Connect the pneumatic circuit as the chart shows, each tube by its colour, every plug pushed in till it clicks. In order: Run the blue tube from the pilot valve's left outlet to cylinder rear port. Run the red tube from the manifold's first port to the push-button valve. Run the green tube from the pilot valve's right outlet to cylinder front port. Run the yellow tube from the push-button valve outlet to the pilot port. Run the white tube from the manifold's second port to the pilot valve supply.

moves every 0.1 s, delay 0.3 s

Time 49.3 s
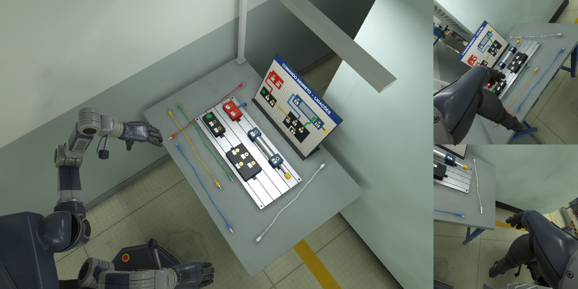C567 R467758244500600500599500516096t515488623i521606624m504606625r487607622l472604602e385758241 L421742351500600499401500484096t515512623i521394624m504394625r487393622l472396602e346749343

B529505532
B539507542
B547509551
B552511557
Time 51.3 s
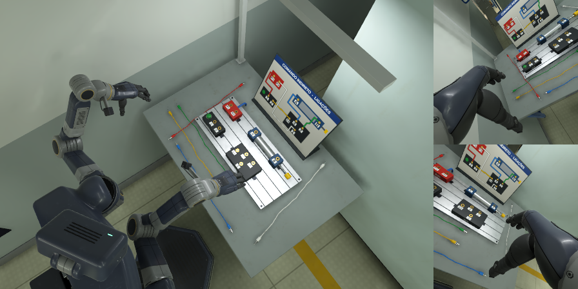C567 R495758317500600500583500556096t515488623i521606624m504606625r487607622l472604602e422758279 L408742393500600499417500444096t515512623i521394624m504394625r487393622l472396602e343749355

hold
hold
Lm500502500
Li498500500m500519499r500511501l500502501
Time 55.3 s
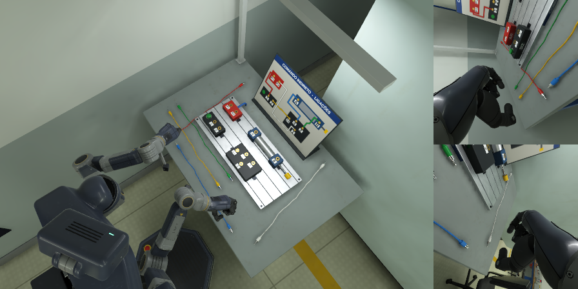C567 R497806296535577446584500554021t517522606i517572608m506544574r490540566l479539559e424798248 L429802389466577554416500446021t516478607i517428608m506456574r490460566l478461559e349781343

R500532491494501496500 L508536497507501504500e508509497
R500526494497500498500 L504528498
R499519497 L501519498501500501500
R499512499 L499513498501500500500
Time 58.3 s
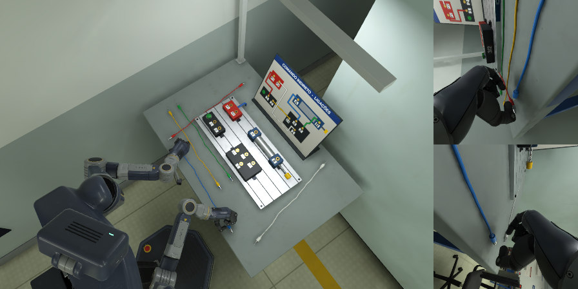C567 R500834287542563435584500554014t517526606i518567607m506544574r490540566l479539559e432807233 L434835389458563566416500446014t517474607i518433608m506456574r490460566l478461560e356787343

R500507499t500503499i501495498m500500498r500500498l500500498 L500506498t500497498i501505498m500500498r500500498l501500498
Rt500501500i500499500m499500500r500501500l501500500 L500502498t500499500i500501500m501500500r500500499l501500500
Ri500502500m500500501r500500501l500500501 L500502498t501497499i501503499m500500499r500500498l500500499
Rr500500501 Lt501495499i501505499m500500497r500500497l500500497
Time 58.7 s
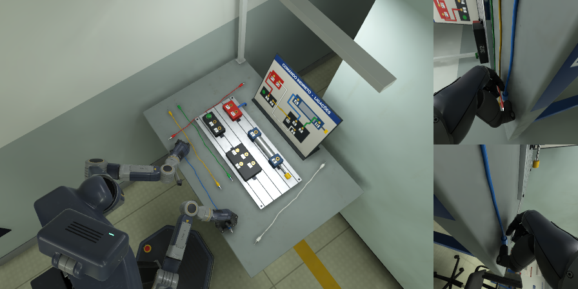C567 R500840287542563435584500554011t517528606i518564608m506544574r490540566l479539559e434808231 L433840389458563566416500446012t517472606i518435607m506456574r490460566l479461559e356788342

R500500499t501499501i500503501 Lt501496499i501504499
Rt501503501i500497501 Li501504500m500500497r500500497
Rt501504501i500496501 Lt501496499i501506498m500500497r500500497l501499498
R500501498i500495500 L500502498t501495499i501507498m500500497l501499498
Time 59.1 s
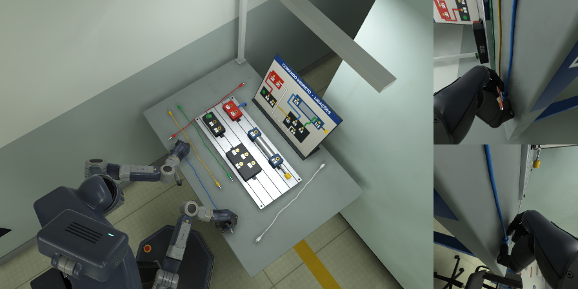C567 R500840287542563435584500554010t517529606i518565607m506544574r490540566l478539560e434808231 L433840389459563566416501446005t517468604i518438606m506456571r490460563l479461557e356788342

Rt501503500i501495500 Lt501495499i501507498m500500497r500499497l500499498
Ri501495500 Lt501494498m500500497l500500498
Rt501502500i501495500 Lt501494498i501507498m500500497r500499498l500500498
Rt500499499i500499499 Lr500499498l500499498
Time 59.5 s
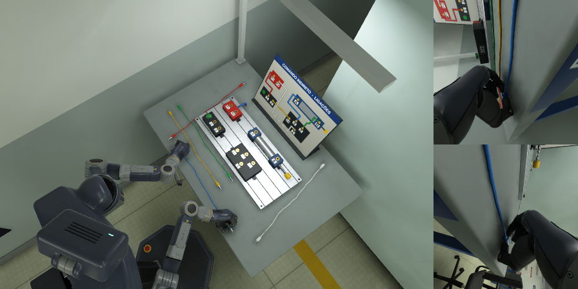C567 R500840287542563435584500554005t517533607i518561608m506544574r490540566l478539560e434808231 L434840389459563566416501446002t517465604i518441606m506456567r490460560l479460554e356788342

Rt501502498i501496498m500500498r500500498l501500498 Lt501494498i501508497m500499498
Rt501506496i501493496m500500497r500500497
Rt501507496m500500497r500500497l501500497 Lt501493497m500499499r499499499
Rt501508497i501492496m500500497r500500497
Rm500500497r500500497l501500498
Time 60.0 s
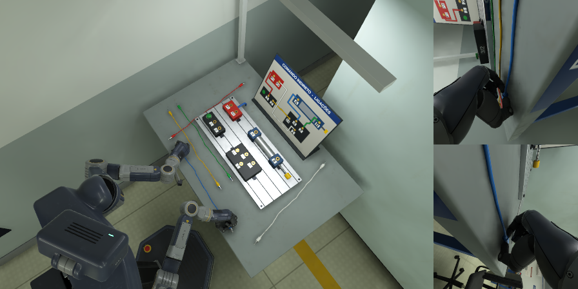C567 R500840287542563435584500554003t517533606i518559608m506544574r490540566l479539559e434808231 L434840389459563566416501446002t517465605i518441607m506456564r490459557l478459551e356788342

Rm500500497r500500497l500500498
Rm500500497r500500497l500500498
hold
R499500499t501509496i502490495m500500497r500501497l500501498 L499502499t502492496i502509496r500499500
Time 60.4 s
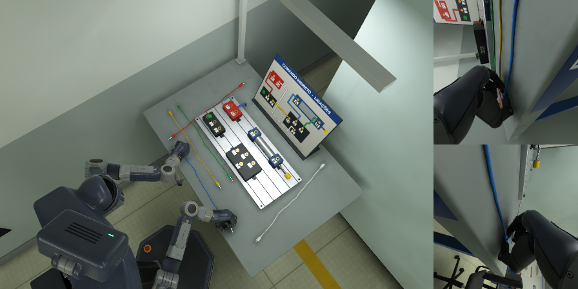C567 R500840287542563435584500554002t517534606i518558607m506544570r490540562l479539556e434808231 L434840389459563566416501446002t517465605i518441607m506455563r490458556l478458551e356788342

R499495499t501511495i502488494m500500497l500501498 L499496499t501490495i502511495
R499487500m500500497l500501498 L499488498
R499475500t501508496i502491495m500501498r499501499 L500475498t501490496i502510495
R499465500t500505498i501494497l500501499 L501465497t500494498i501507497r500499499
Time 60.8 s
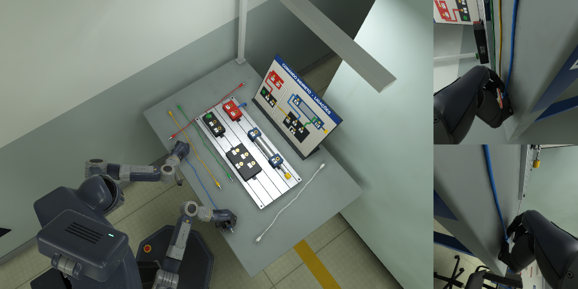C567 R500840287542563435584500554002t517534606i518558608m507544566r490540558l479540553e434808231 L434840389459563566416500446002t518465605i519441607m506455563r490458556l478458551e356788342

R500459501501500501500m500501499r500501499l500501499 L504458498499500499500t501495498i501505497
R501457506503500502500r500501499e489492518 L508456500497499498500
R505458515508499505500t501505498r500502499e487487527 L518457504493496495500
R509461525513498509500 L530460507489495492500i501506497e534504521
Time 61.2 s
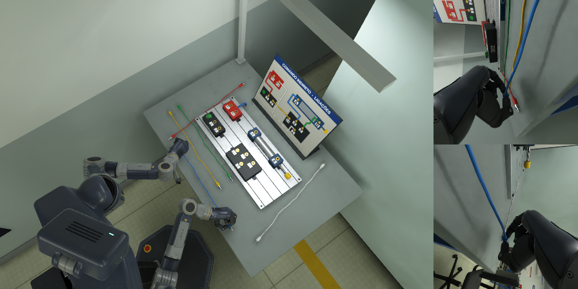C567 R500828288542563435584500554002t517534606i518558608m507545563r490541557l478541552e434807232 L434829389459563565416500446002t517465606i518442608m506455563r490457556l478458551e355786343

R513470533516498511500 L540469509485494489500t500493497i501507497e543502525
R515479537518498513500 L545477510484493486500t500494497i501506497e546500523
R515488538520497514500t501507497i502493496 L546486510483492485500t500495498i501505498e543498519
R514495538521497514500t501508496i502492495 L546493510483492484500t500494497i501506497e539496515
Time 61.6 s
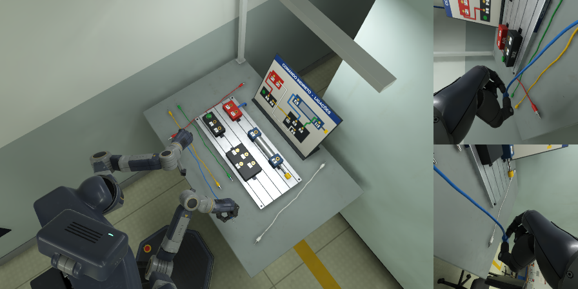C567 R503811297536576446583500556002t517534606i518558608m507545563r490543556l478542551e429802244 L444811391462575554419500442002t518465606i518442607m506455563r490457556l478458551e363786349

R513498538520497514500t501509496i502491495 L545497511484492483500t500493496i501507496e534495512
R514499539520497515500t501510495i501489494 L545498511485492483500t501492496i502508496
R514500540520497515500t501511494i501488493 L545498511485493482500t501491495i502509495
R514501539520497515500t501512494 L545498511485493482500t501489494i502510494
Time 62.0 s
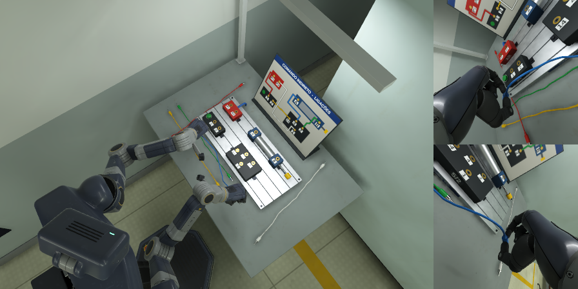C567 R509807315520594472581500559002t518534606i519558608m507545563r490543556l478542551e430792260 L465808394475593527426499433002t518465606i518442608m506455563r490457556l478458551e383785357

R514501539520497516500 L544498512486492481500t501488494i502511493
R514501539520497516500 L544499512487492481500e523495502
R514501539520497516500 L543500511488492481500e522495501
R514502539520498516500 L543500511488491480500
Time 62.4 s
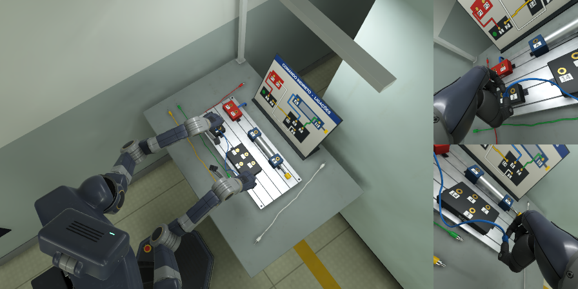C567 R516807333499600501579500562002t517534606i518557608m507545563r490543556l478542551e437784270 L486807397497600501434499425002t518465606i519442608m506455563r490457556l478458551e397783360

R514503539519498517500 L543501511488491479500
R513506538518497516500e536482510 L543501511489492480500
R510510532516498514500e534486506 L540504510491492481500
R507515524512499511500 L534508509492493483500
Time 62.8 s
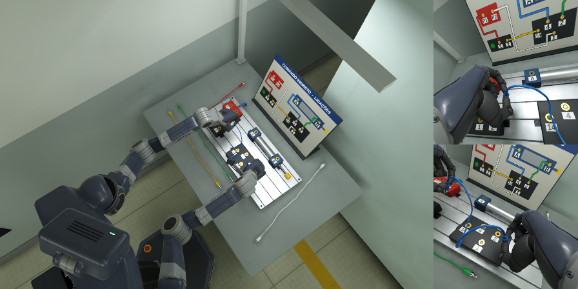C567 R522807352476593529576499565002t517534606i518557608m507545563r490543556l478542551e449776278 L507808400526595481443499418001t518464606i521442608m506455563r490457556l478458551e407781359

R503520513507499506500 L523512506495495487500
R499520504504500503500 L512513504498496492500
R497518500 L503512502
R498513498t501508496i502491495 L499508501t502491495i500510494
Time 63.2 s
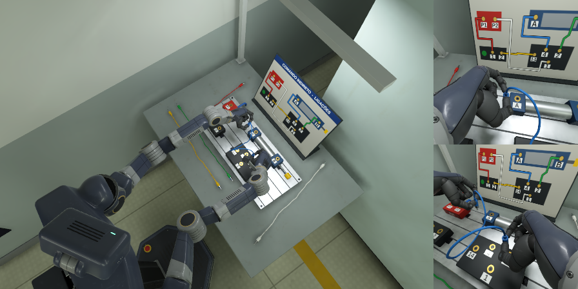C567 R527811365460579546574499567002t517534606i518557608m507545563r490543556l478542551e463770280 L525810403550581470451498413001t518464606i521442608m506455563r490457556l478458551e417781357

Rt501505498i501494497 Lt502495497i499507496
L499501499t501496498i498506497
R499500499
Ri501494496 Lt501495498i500505497
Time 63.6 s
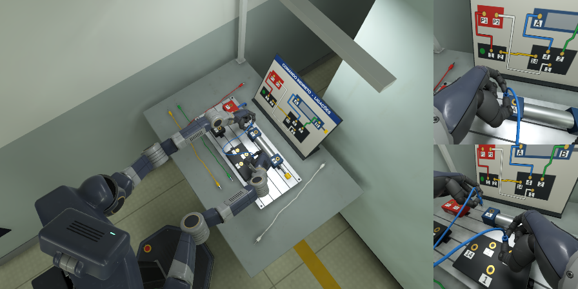C567 R527818366459578548574499567002t517534606i519557608m507545563r490543556l478542551e466772279 L527814404555578471453499412001t518465606i521442608m506455563r490457556l478458551e420782355

hold
hold
R492499506
R486500513499500500500
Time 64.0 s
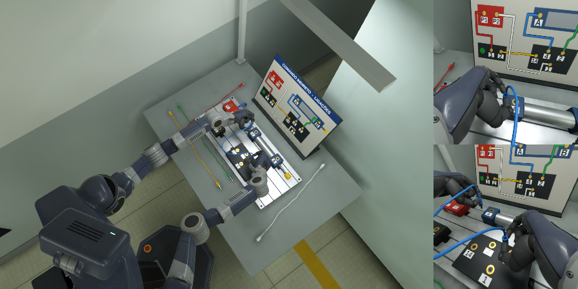C567 R527818366459578548574499567002t517534607i518557608m507545563r490543556l478542551e466772278 L527815404555578471453500412002t518466606i518442608m506455563r490457556l478458551e419782354

R484502515
R487503512499500500500
R492504506
R498504501
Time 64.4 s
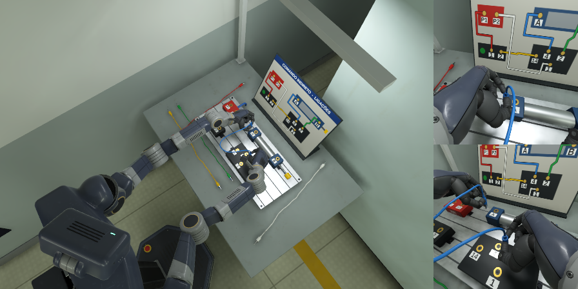C567 R523819370458578547574500567002t517534607i518557608m507545563r490543556l478542551e466771279 L527815404555578471453500411002t518466606i518442608m506455563r490457556l478458551e419782354

R499505498
R499505498
R499505498
R500504498
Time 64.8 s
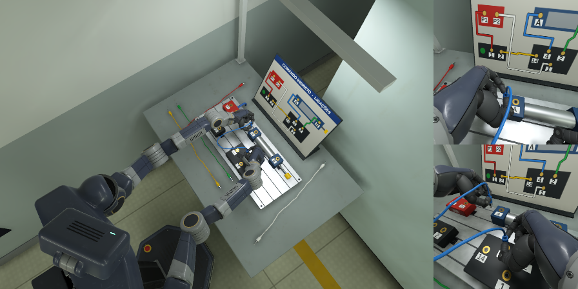C567 R521821374458578546574500567002t517534607i518557608m507545563r490543556l478542551e466771279 L527815404555578471453500411002t518466606i518442608m506455563r490457556l478458551e419782354

R499504498
R499504498
hold
Rt500507497i501493497
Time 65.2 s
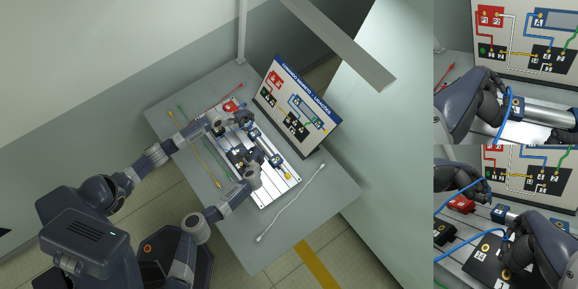C567 R521823374458578546574500567002t517534607i518557608m507545563r490543556l478542551e467771279 L527815404555578471453500411002t518466606i518442608m506455563r490457556l478458551e419782354

R499501498t500508496i501492496
Rt501509495i502491495
Rt501510495i502490494
Rt501512494i503489493
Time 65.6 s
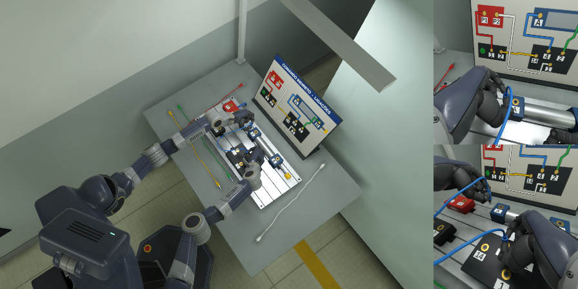C567 R521824374458578547574500567002t518534606i518557608m507545563r490543556l478542551e467771278 L527815404555578471453500411002t518466606i518442608m506455563r490457556l478458551e419782354

Rt501514493i503486492
Rt502520488i502482487
R501501498i500482487
Rt503521487i503480486
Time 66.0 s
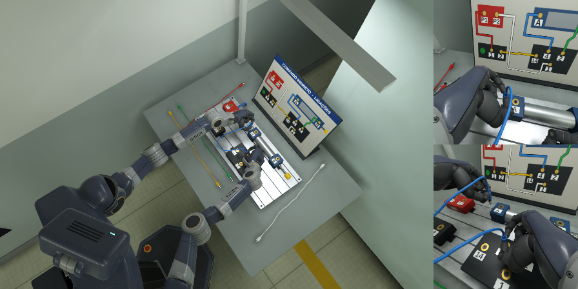C567 R520824373458578546574500567002t518534606i523557608m507545563r490543556l478542551e468772278 L527815404555578471453500411002t518466606i518442608m506455563r490457556l478458551e419782354

R500503497
R499505497
R498508497 Lt499495497
R498509497
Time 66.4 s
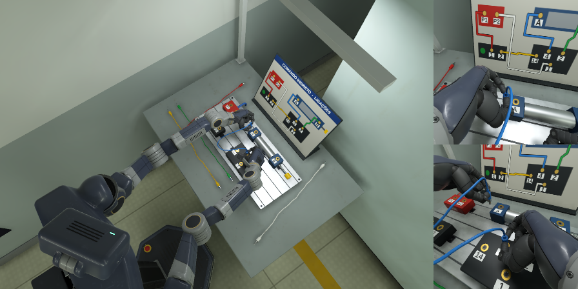C567 R521824374458578547574500567002t518534607i519557608m507545563r490543556l478542551e468771278 L527815404555578471453500411002t518466606i518442608m506455563r490457556l478458551e419782354

R497511497
R497512497
R497513497
R497513498
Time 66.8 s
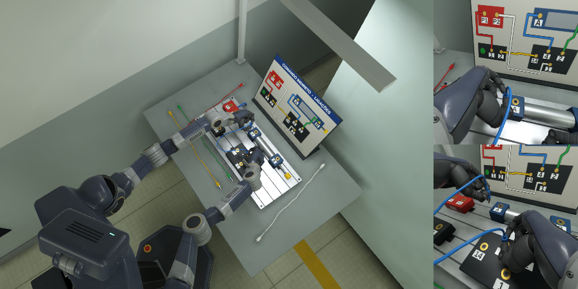C567 R521825373459578547575499566002t518534606i519557608m507545563r490543556l478542551e468772278 L527815404555578471453500411002t517466606i518442608m506455563r490457556l478458551e419782354

hold
R497506498
R498502498
R498501498
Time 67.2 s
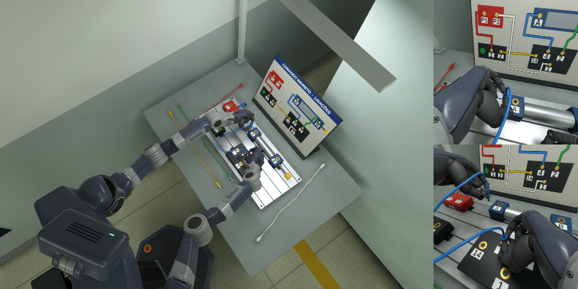C567 R521827373459578547575499566002t519534606i519557607m507545563r490543556l478542551e469772277 L527815404555578471453500412002t517466606i518442608m506455563r490457556l478458551e420782354

hold
hold
hold
L507500495500500499500
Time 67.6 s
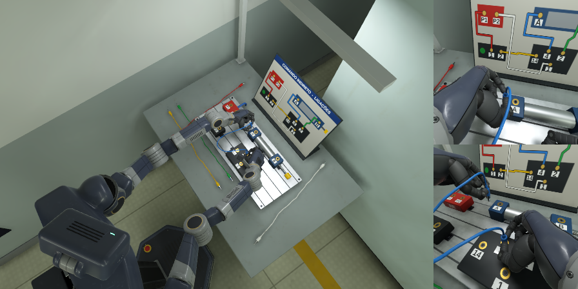C567 R521827373458578546575500567002t518534606i519557608m507545563r490543556l478542551e469772278 L527815404555578471453500411002t517466606i518442608m506455563r490457556l478458551e420782354

L514500491500500498500
L516501490500500498500
L514502492500500498500
L508503495
L502503498500500499500
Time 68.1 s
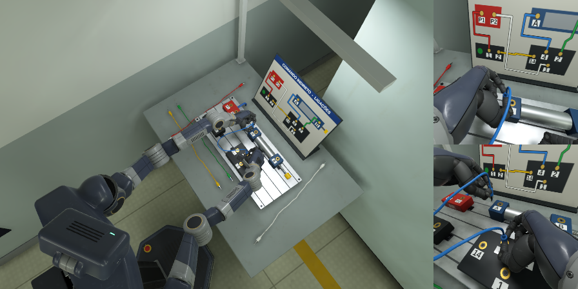C567 R521827373459578547575500567002t518534607i519557608m507545563r490543556l478542551e469772278 L530815403556578471453500412002t517466606i518442608m506455563r490457556l478458551e421782354

L500503499
L500504498
L500504498
L499505498
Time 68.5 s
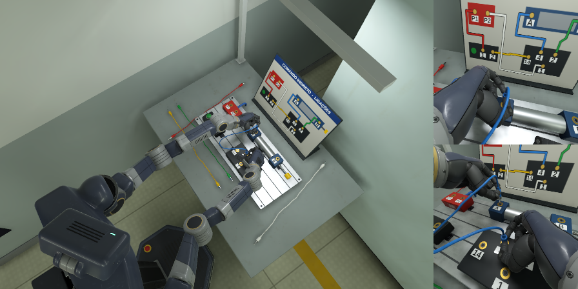C567 R521827373458578547575500567002t518534607i519557608m507545563r490543556l478542551e469772278 L534817401557576471453501412002t517466606i518442608m506455563r490457556l478458551e424781353

L499505498
L499504498
L499503498
Lt501493498i501507497
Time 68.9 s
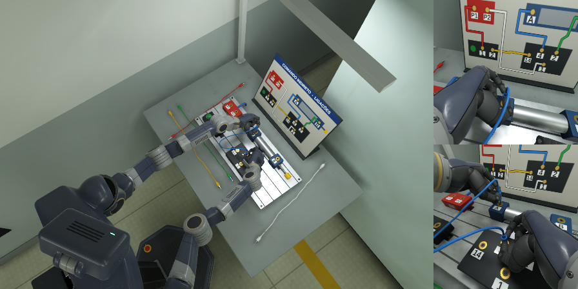C567 R521827373458578547575500567002t518534607i519557608m507545563r490543556l478542551e469772278 L534819401558576470453501412002t517466606i518442608m506455563r490457556l478458551e424782352

Lt501492497i501508496
Lt501491496i502509495
Lt501490495i502510495
Lt501489495i502512494
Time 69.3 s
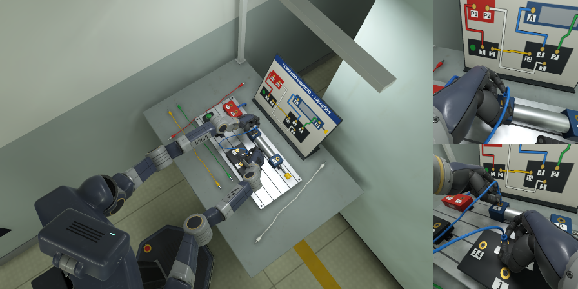C567 R521827373459578547575500567002t518534607i519557608m507545563r490543556l478542551e469772278 L534820401558576471453501412002t517465605i518442607m506455563r490457556l478458551e425782352

Lt502486493i503514492
L499502498t502480488i504519488
L499503499t503479487i505519487
hold
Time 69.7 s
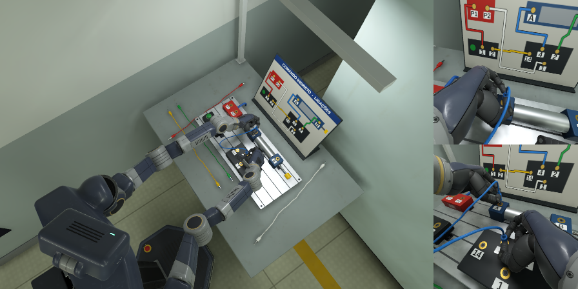C567 R521827373459578547575500567002t518534607i519557608m507545563r490543556l478542551e469772278 L534820401558576471453501412002t518465606i518442608m506455563r490457556l478458551e425782352

L499504498i504520487
L498507498
L498510497
L498511496
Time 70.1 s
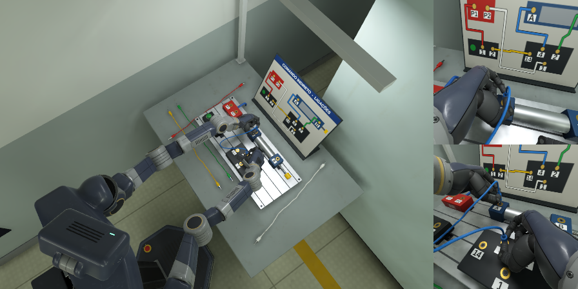C567 R521827373459578547575500567002t518534607i519557608m507545563r490543556l478542551e469772278 L534820401558576471453501412002t518465606i518442608m506455563r490457556l478458551e425782352

L498513496
L498515496
L498516497
L498515497
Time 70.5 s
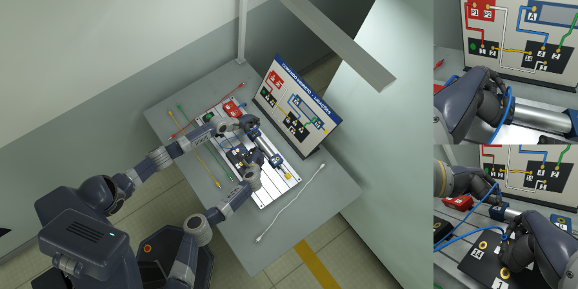C567 R521827373459578547575500567002t518535607i519557608m507545563r490543556l478542551e469772277 L534821401559576471453502412002t519465606i519442608m506455563r490457556l478458551e425782351

hold
L499506497
L499500497
L500499497
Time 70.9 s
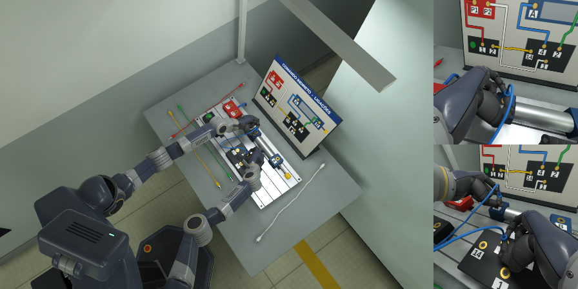C567 R521827373459578547575500567002t518535607i519557608m507545563r490543556l478542551e469772277 L534823401559576471453502412002t521465606i519442608m506455563r490457556l478458551e425782351

hold
hold
R499500498t501511494i502489494 L500499498t500489494i502511494
R499499497t500499500i500499500 Lt500501500i500501500
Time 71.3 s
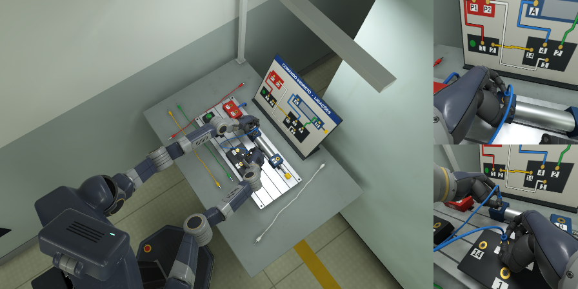C567 R521827373458578547575500567002t518535607i519557608m507545563r490543556l478542551e469772278 L534823401558576471453501411001t520465606i519442608m506455563r490457556l478458551e425782351

Rt500498500i500501500 Lt500502500i499499500
Rt499497500i498503500 Lt500503500i499497500
R499498498t500496501i499504499 Lt500504501i499496500
R500497498t499493500i498509499m500499503r500499502l500499501 L499497498t499507500i499491500m500501503r500501502l500501501
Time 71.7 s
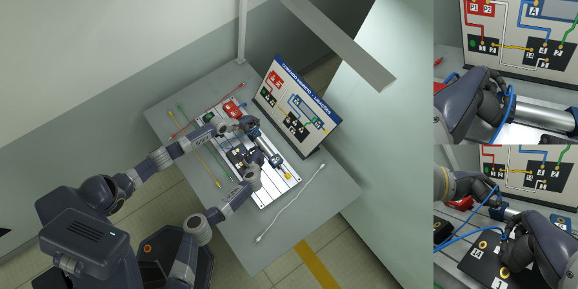C567 R521827373458578546574500567002t518534607i520557609m507545563r490543556l478542551e469772278 L534823401558576470453501412002t520466606i520442608m506455563r490457556l478458551e425782351

R503493495t499491499i498513499m500499507r500496504l501497503 L495492500t498509500i498488499m500501507r500504504l501503503
R506487491t499492499i498510500m500498507r500499505l501498505 L490485503t497508501m500502507r500501505l501502505e491498507
R508477488m500500506r500499503e496493504 L486475505t498504500i499496500m500500506r500501503l500501503
R510467487i499501500m500500505r500500502l500500502e496490506 L484465505m500500505r500499504l500500502
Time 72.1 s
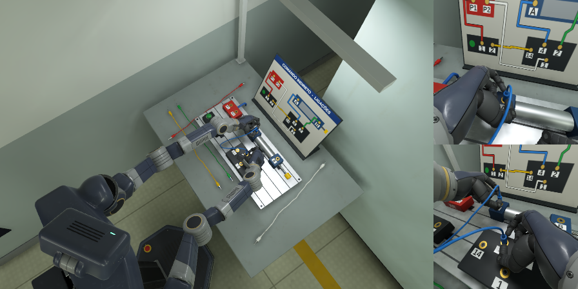C567 R521826373458578546574500567012t518528607i518565608m507544564r490542557l478541552e468772278 L534823401558576470453501412012t520472607i518434608m506456565r490457557l478459552e425782351

R508459489r500500502l500500502e497488507 L486459502l500500502
R504457489500499500500r500500502e496488507 L489456497r500499503
R496455487500496500500r500500502 L488457484r500500502l501500502
R489457482500493500500r500500502l500500502 L483461470
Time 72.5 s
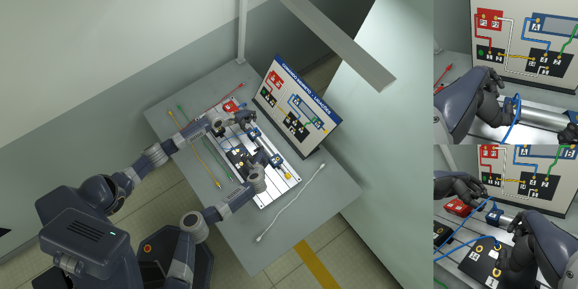C567 R525815368459578546575500567022t517521606i517573608m507543573r490541561l478539556e465770279 L528811404558576471454501411021t517478607i517428608m506457573r490459562l478461556e419782354

R483462475500491500500r500500502 L476470455r500501501l500500502
R479470470500489501500r500500502 L470479445r500501501
R477482468500488501500l501500501 L468490441l500500501e476526480
R477492468500487500500 L468497441e477526477
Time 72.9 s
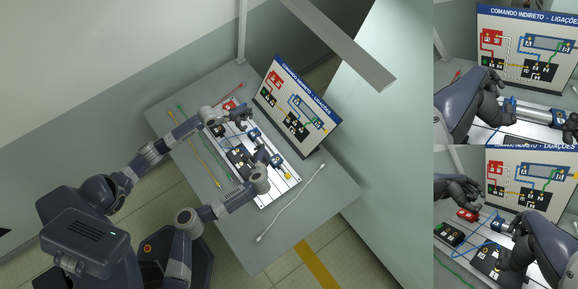C567 R522797362456578544570500571022t517521606i517573607m506543574r490541564l478539558e461766282 L522794396558576471454501411021t517478606i517428608m506457574r490459565l479461558e413783356

R478498468500487500500e491506498 L469501441e480526472
R478500468500488501500e492505497 L470501442e483524468
R480501471500489501500 L472500447e486520469
R483501475500490500500 L476500455e489516472
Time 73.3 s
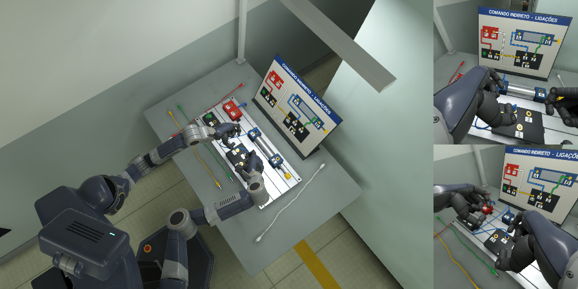C567 R512790349449578536557499582022t517521606i517573607m507543574r490541566l479539560e455768282 L507790372558576471454502411021t517478606i517428608m506457574r490459566l478461559e402794348

R489500484499493500500 L485501469e494510481
R494500492 L493501483
R498501496 L498501493
R500500498500499501500
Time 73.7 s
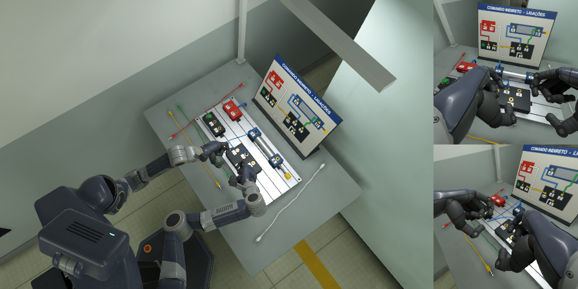C567 R503790338445578528544499590022t517521606i517573607m507543574r490541566l479539560e451770281 L495790352558576471454502411021t517478606i517428608m506457574r490459566l478461559e395804335

hold
hold
R499500498 L499499498
hold
